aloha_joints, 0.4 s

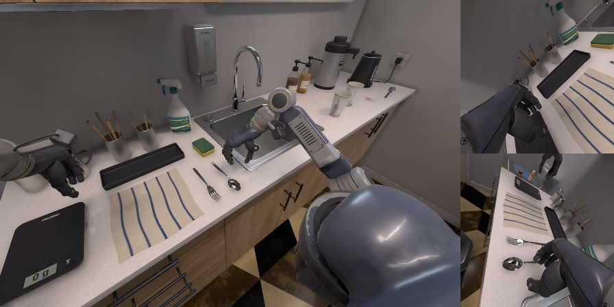R joints 71 68 -57 94 93 -96 -39, 444 -315 101, 0 0 -100, 54 84 0, 37, tips 15 21 125, 21 73 126, 4 74 125, -12 74 122, -28 74 109. L joints 37 92 -65 98 67 -90 48, 528 116 182, 0 0 -100, -99 15 0, 32, tips 15 -22 125, 21 -69 126, 4 -69 125, -12 -69 122, -28 -72 109. Torso joints 553. Base. Camera 103 -48 512, 62 -42 -66, -56 -83 0
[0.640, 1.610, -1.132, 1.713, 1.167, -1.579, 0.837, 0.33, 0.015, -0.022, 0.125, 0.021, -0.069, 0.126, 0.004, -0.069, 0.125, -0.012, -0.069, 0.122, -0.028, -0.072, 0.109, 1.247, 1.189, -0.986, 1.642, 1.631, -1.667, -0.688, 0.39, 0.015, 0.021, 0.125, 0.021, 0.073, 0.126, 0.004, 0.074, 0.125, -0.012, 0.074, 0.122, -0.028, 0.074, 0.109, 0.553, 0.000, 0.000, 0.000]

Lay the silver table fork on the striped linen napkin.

[0.881, 1.440, -1.173, 1.840, 1.145, -1.469, 0.633, 0.22, 0.015, -0.031, 0.124, 0.021, -0.063, 0.125, 0.004, -0.065, 0.124, -0.012, -0.066, 0.122, -0.028, -0.068, 0.109, 0.960, 1.162, -1.068, 1.448, 1.667, -1.681, -1.055, 0.29, 0.015, 0.024, 0.125, 0.021, 0.069, 0.125, 0.004, 0.070, 0.125, -0.012, 0.071, 0.122, -0.027, 0.073, 0.109, 0.555, 0.000, 0.000, 0.000]
